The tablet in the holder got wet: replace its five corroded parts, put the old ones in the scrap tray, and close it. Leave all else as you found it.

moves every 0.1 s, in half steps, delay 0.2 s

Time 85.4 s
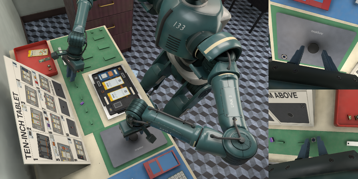C556 R431709402475595479435500576023e454645487 L507705329500600501410501457054e574638297

R501498502523500474500
R501498502516500481500
R500500500508500490500
hold
hold
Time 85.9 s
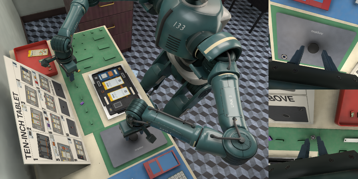C556 R431709402499600499435500576023e454644474 L507705329500600501410501457054e574638297

hold
R500508500
R499516498500498500500
R499518498
R499516498
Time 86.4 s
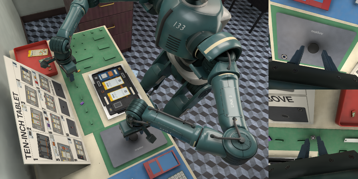C556 R431710402500600500435500576023e454644473 L507705329500600501410500457054e574638297

R500512500
R500508500
hold
hold
hold
